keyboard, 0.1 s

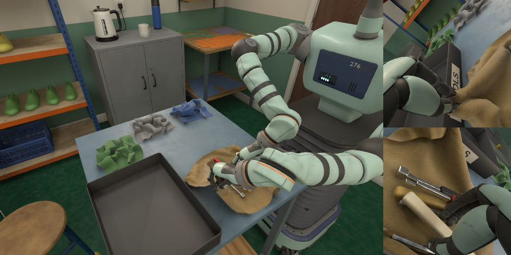R 176 551 488, 0 100 1, -100 0 -9, 28, tips 12 19 105, 18 60 105, 3 60 105. L 68 479 368, -15 98 10, 82 18 -54, 0, tips 11 -35 105, 18 -39 105, 4 -40 106. Base. Camera 576, -1 60 80, 100 1 0

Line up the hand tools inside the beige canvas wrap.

R> x4 thumb -1 4 0 index 0 -3 0 middle 0 -4 0
